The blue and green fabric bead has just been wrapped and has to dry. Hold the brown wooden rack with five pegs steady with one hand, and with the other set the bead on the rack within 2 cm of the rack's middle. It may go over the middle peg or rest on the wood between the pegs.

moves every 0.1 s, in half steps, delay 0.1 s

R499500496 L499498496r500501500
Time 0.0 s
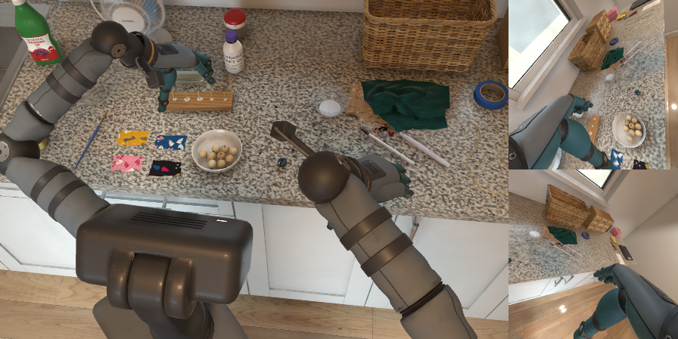C557 R529681352500600500579500562096t515488623i521606624m504606625r487607622l472604602e544649281 L452699428500600500421500438096t515512623i521394624m504394625r487393622l472396602e384679378

L498502500500498500500t500494501i500506501m500506500r500506500l500504502
L499506506500492500500t500489501i500511501m500512500r500512500l500509504
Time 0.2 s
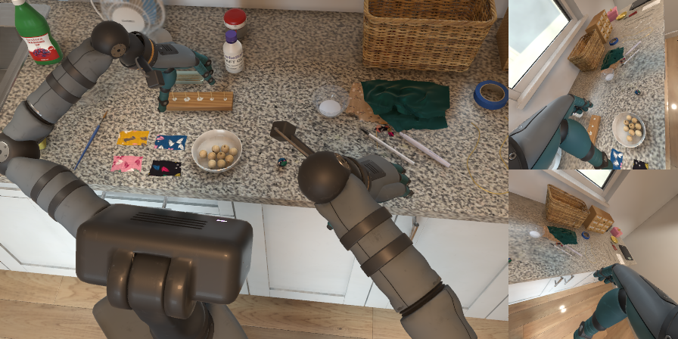C557 R529681352500600500579500562096t515488623i521606624m504606625r487607622l472604602e544649281 L451699429500600500422500438096t515511623i521396625m504395625r487395622l472396603e384679378

L497512517500484500500t500489501i500512501m500512500r500512500
L497518527502478500500t500492500i500510500m500511500r500511500
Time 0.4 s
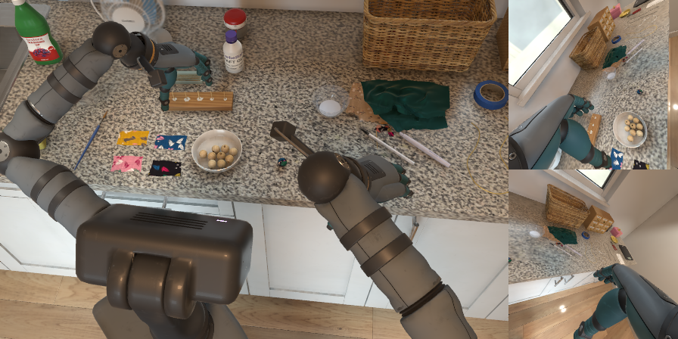C557 R529681352500600500579500562096t515488623i521606624m504606625r487607622l472604602e544649281 L451701432500600500427500432080t515501624i521406626m504405625r488405622l472404606e384678378

L497524533502472500500t500490501i500504501m500502500r500505500l501504502
L496528538500468500500t500498500i500501500m500502500r500502500l501504502
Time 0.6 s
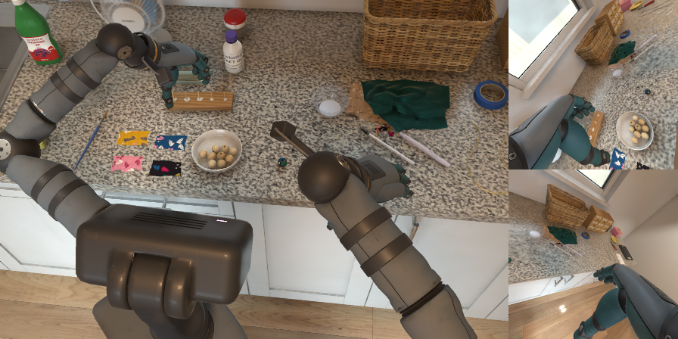C557 R529681352500600500579500562096t515488623i521606624m504606625r487607622l472604602e544649281 L451704436500600500435500424073t515496625i521409626m504408625r488409622l472406607e385678379

L494528542500466500500t500494500i500502500m500502500r500501500
L494528542502466500500t500485500i500509500m500506500l500502501
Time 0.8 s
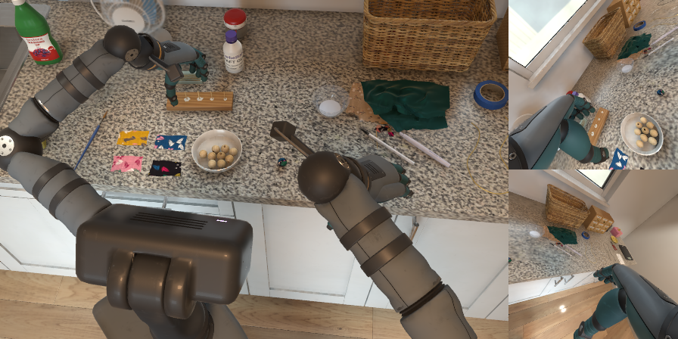C557 R529681353500600500579500562096t515488623i521606624m504606625r487607622l472604602e544649281 L450708441500600499446500416070t515495625i521410626m504409625r488409622l473408608e386678380

L496528540502466500500t499500500i500501500m500502500
L496530540502466500500t500504500
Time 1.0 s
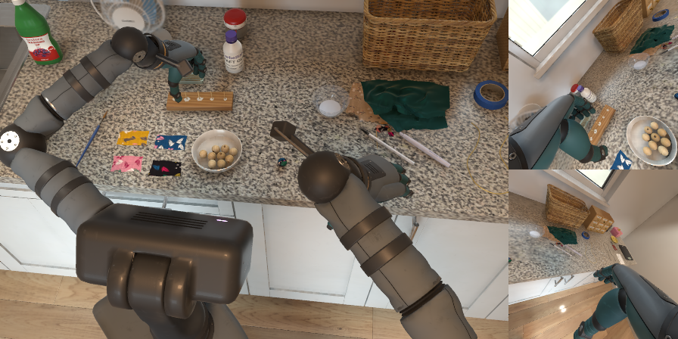C557 R529681353500600500579500562096t515488623i521606624m504606625r487607622l472604602e544649281 L450710445500600500455500411059t515487625i521415626m504412625r488410622l472408608e388678382

L496530542502466500500
L494528542500464500500
